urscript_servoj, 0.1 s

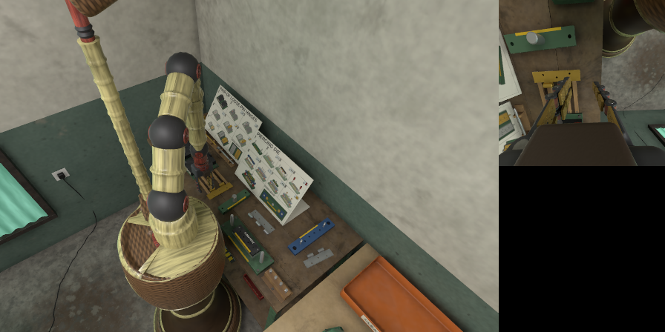R joints -58 32 24 124 78 0 58, 232 323 934, 1 0 -100, -98 -21 -1, 48. Torso joints 416. Base. Camera 24 -596 2173, 29 58 -76, 91 -42 3
servoj([-1.0155, 0.5633, 0.4139, 2.1561, 1.3680, -0.0083, 1.0112])
rq_move(163)
set_torso([0.416])
set_base([0.000, 0.000, 0.0000])

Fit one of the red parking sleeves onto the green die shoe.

servoj([-1.0611, 0.7223, 0.1418, 2.2640, 1.3851, 0.0027, 1.0382])
set_base([0.000, 0.000, 0.0001])
